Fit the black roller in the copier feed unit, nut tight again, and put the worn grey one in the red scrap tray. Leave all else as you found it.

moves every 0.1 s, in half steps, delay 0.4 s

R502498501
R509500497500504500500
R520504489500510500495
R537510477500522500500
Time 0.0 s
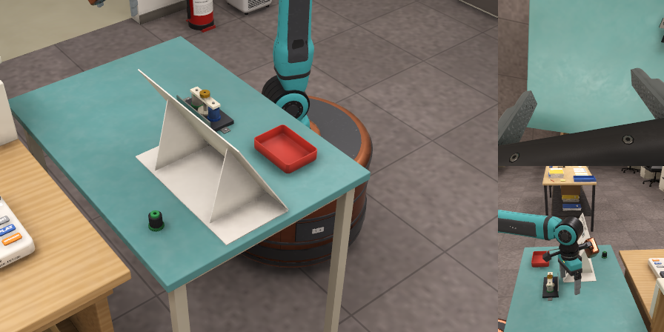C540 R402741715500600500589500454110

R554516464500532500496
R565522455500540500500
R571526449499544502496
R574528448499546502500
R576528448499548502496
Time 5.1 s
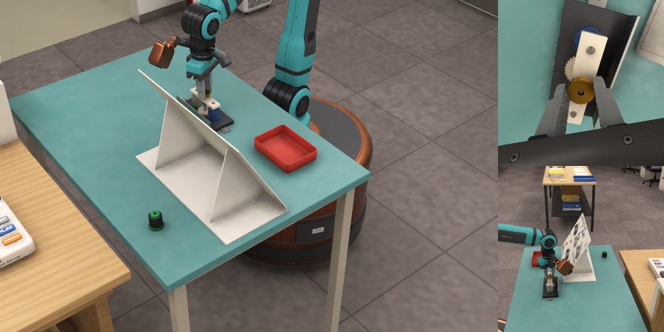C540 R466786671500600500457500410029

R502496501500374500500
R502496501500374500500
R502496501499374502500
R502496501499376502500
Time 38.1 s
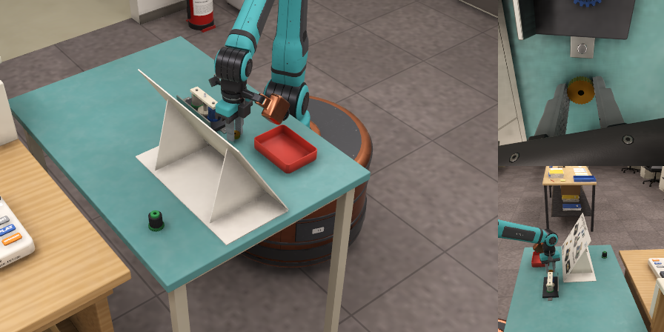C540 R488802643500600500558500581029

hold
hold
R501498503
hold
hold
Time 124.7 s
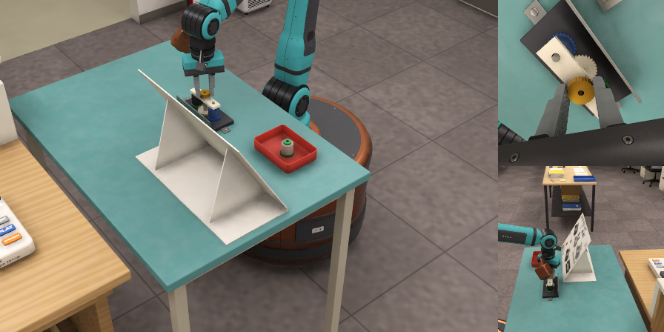C540 R466786671500600500402500478028

R502498501500376500500
R501498503499366502500
R501498503499364502500
R501498503499364502500
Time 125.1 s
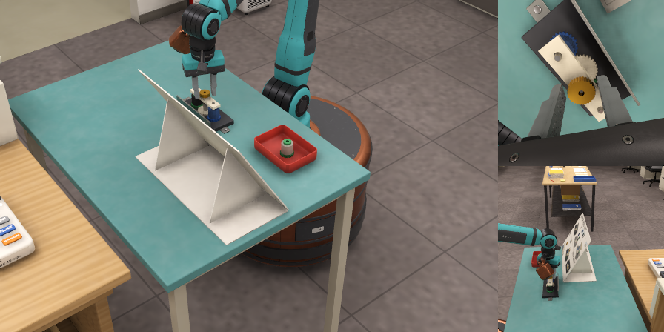C540 R466786671500600500405500468038

R502498501500364500500
R500498500500364500500
R500498500500364500500
R501498503498364499500
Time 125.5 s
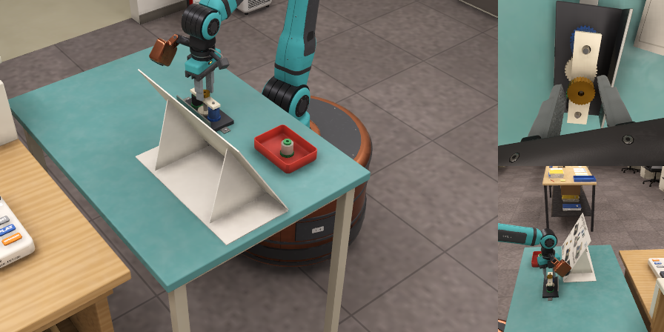C540 R466786671500600500455500411038

R501498503498364499500
R501498503498364499500
R502498501499364502500
R502498501499364502500
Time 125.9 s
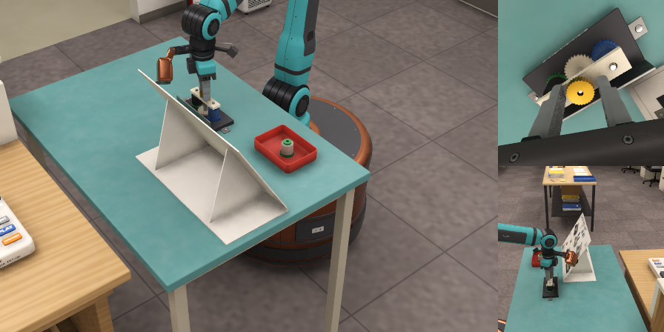C540 R466786671500600501537501407038

R502498501500364500500
R499498502500364500500
R499498502500366500500
R502498501500366500500
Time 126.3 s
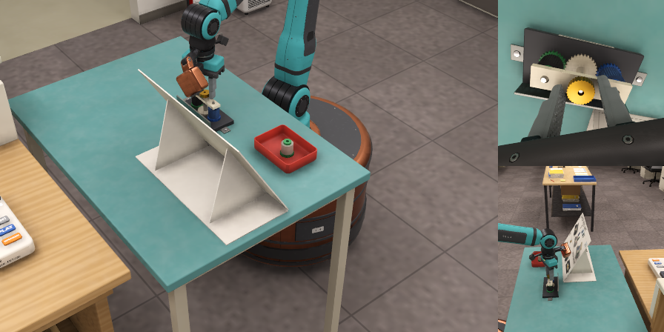C540 R466786671500600500594500465038

R502498501500364500500
R502498501501364498500
R499498502502364501500
R502498501502364501500
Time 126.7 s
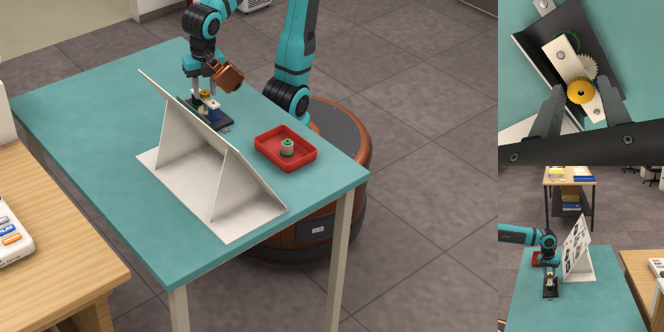C540 R466786671499600500589501546038

R502498501502364501500
R502498501502370501500
R500498500500402500500
R502498501500438500480
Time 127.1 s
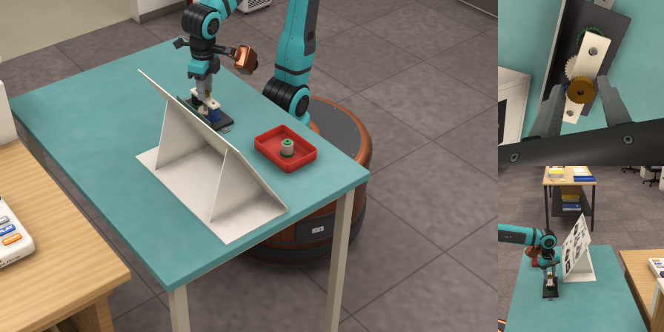C540 R466785671500600499525501597038

R501498503500470500500
R501498503502486501500
hold
hold
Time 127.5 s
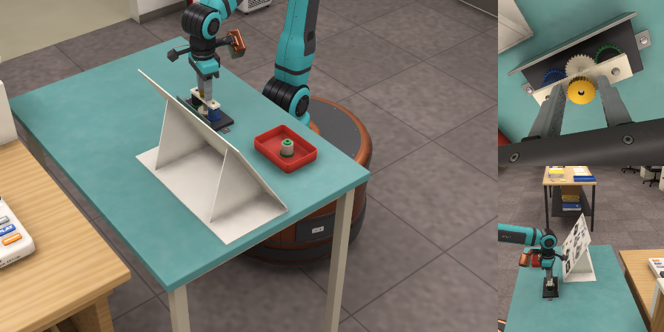C540 R466785671500600499450500587038

hold
hold
hold
R502498501500546500500
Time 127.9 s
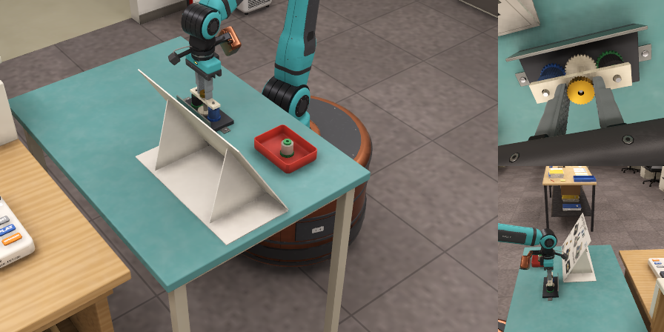C540 R466785671500600500438500579028

R502498501500592500500
R502498501500626500500
R502498501498632499500
R502498501498632499500
R502498501498634499500
R502498501498634499500
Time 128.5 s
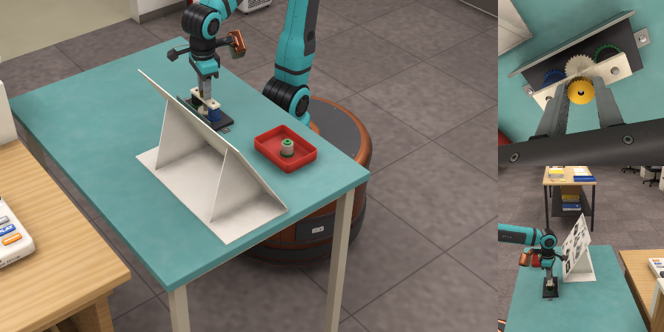C540 R466786671500600500468500595028

R502498501498634499500
R502498501498634499500
R502498501498634499500
R502498501500634500500
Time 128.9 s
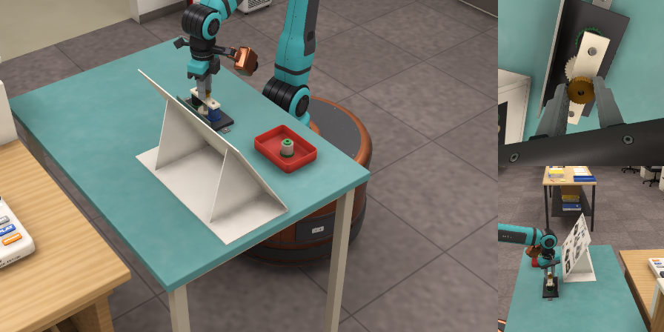C540 R466786671500600500547500588028

R502498501500632500500
R502498501500632500500
R502498501499634502500
R502498501499634502500
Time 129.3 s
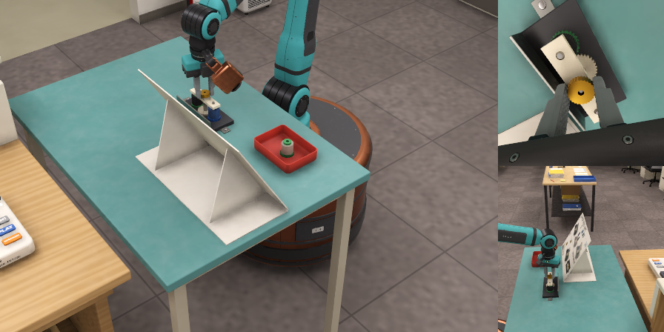C540 R466786671500600500597500525028

R502498501499628502500
R502498501500604500500
R502498501500578500500
R502498501500560500500
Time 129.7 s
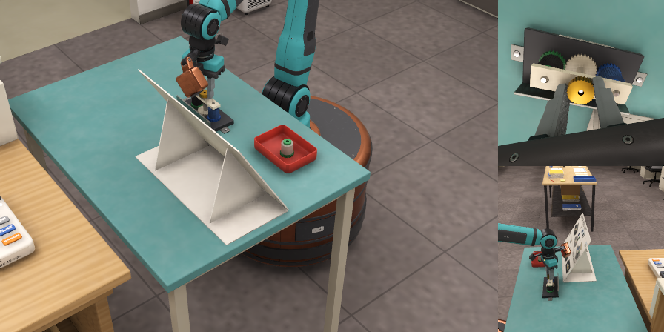C540 R466786671500600500584500446028

R502498501500552500500
R502498501500550500500
R502498501500548500500
R502498501500540500500
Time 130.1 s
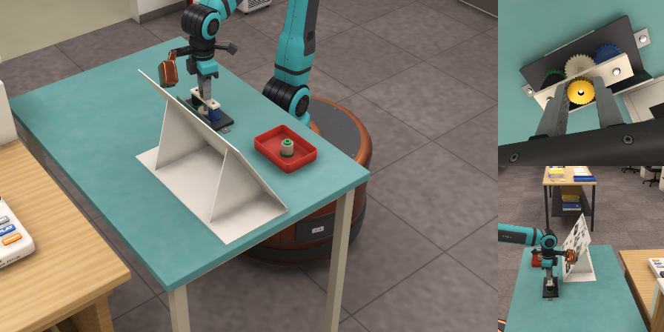C540 R466786671500600500542500409028

R502498501500530500500
R502498501500498500500
R502498501500490500500
hold
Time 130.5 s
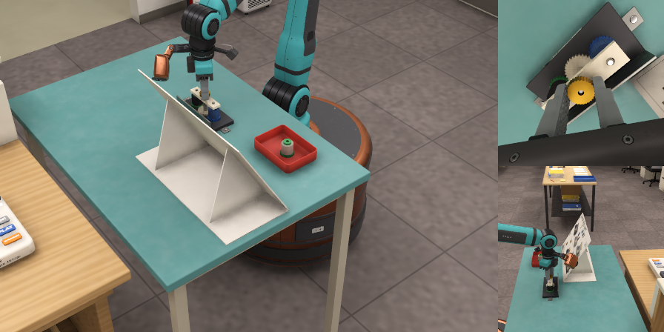C540 R466786671500600500508500400028

hold
hold
R502498501500534500500
R502498501500562500500
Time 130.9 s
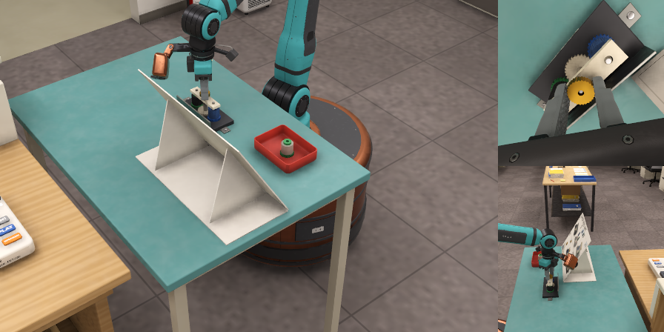C540 R466786671500600500505500400028

R502498501500562500500
hold
hold
hold
hold
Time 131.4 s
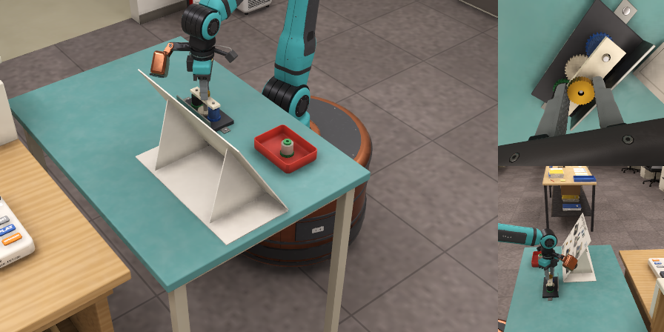C540 R466786671500600500490500401028

R499498502500504500522
hold
hold
R502498501
R502488501500500500503
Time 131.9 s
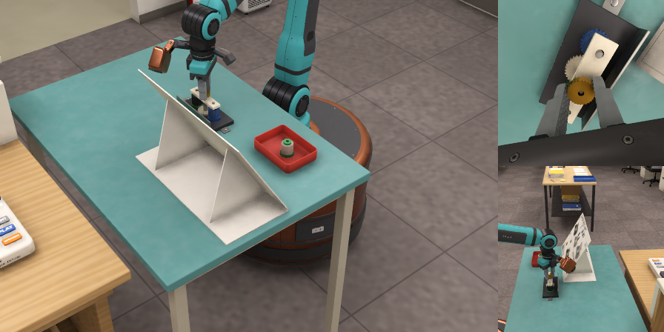C540 R466786671500600500477500403028

R502470501
R502446501494500505506
R501422503485500512500
R508412510475500519507
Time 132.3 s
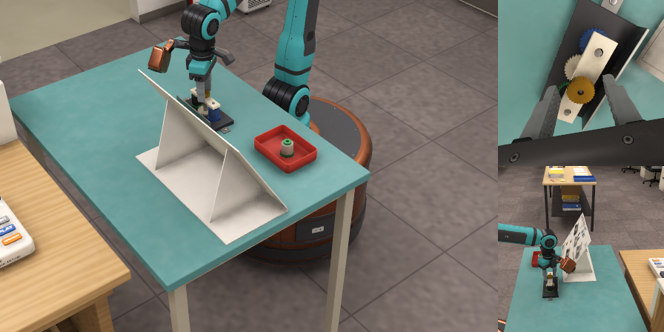C540 R466786671500600500475500403050

R517410521469500525500
R530420537465500527506
R542430553464500529500
R548440561464500529506
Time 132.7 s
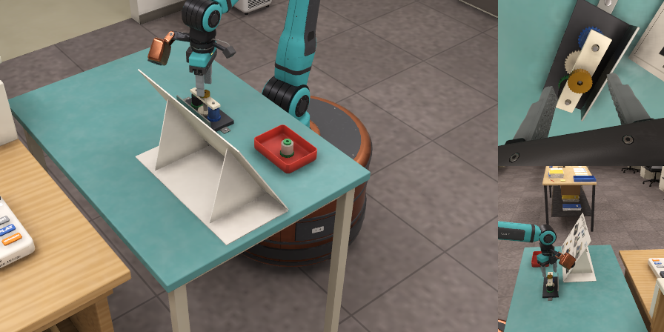C540 R466778671497600497475497403059

R550446565465502527500
R544454556471500521500
R533466544479500517500
R519480525488500511500
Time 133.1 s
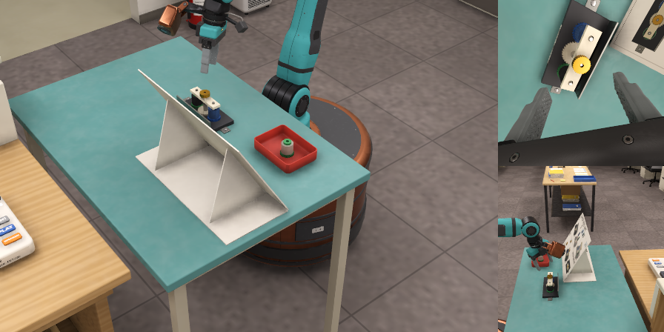C540 R469765675485597480477477405072

hold
R501496503497500501500
R498500499
hold
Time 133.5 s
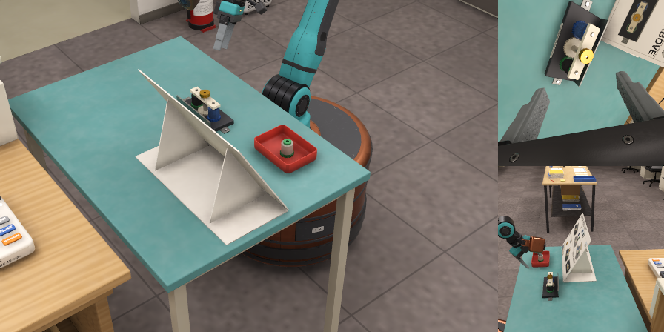C540 R478755686469587460483454413078

R500500500
hold
hold
R498500499
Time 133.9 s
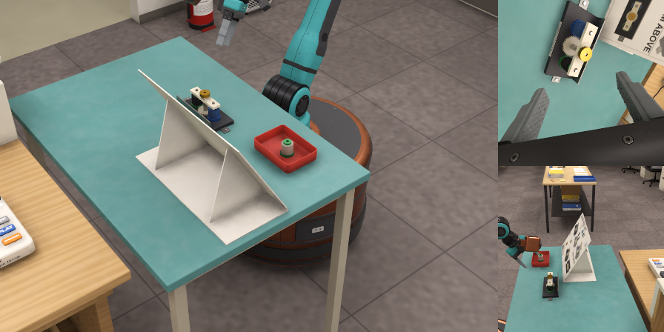C540 R479754688467585458484451414078

hold
hold
hold
hold
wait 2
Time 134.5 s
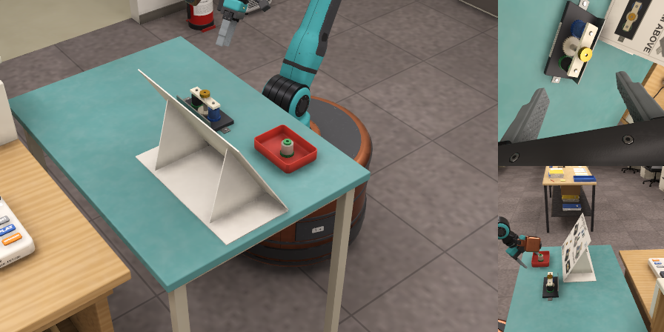C540 R479755687468585458484451414078

hold
hold
hold
hold
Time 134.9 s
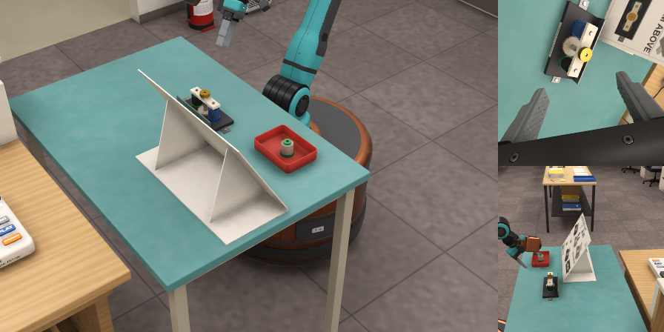C540 R479755687468585458484451414078

hold
hold
hold
hold
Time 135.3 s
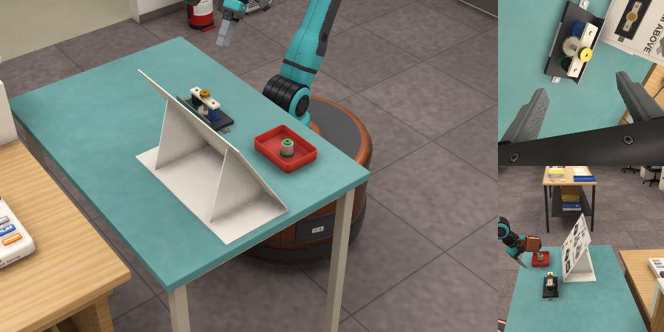C540 R479755687468585458484451414078

done
